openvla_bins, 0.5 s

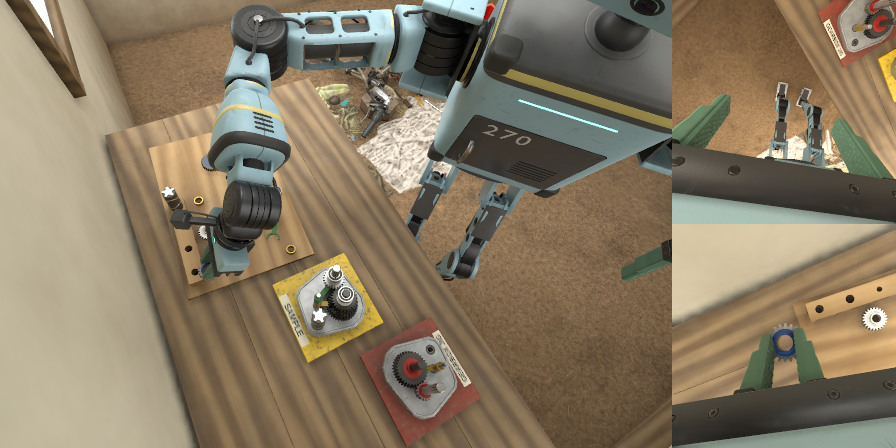R -243 80 686, -55 52 65, -30 -85 42, 22. L 475 88 506, -9 47 88, -94 -34 9, 110. Base. Camera 1624, 9 -47 -88

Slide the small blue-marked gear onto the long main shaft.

197 185 101 129 123 118 0 128 128 128 128 128 128 255 128 128 128
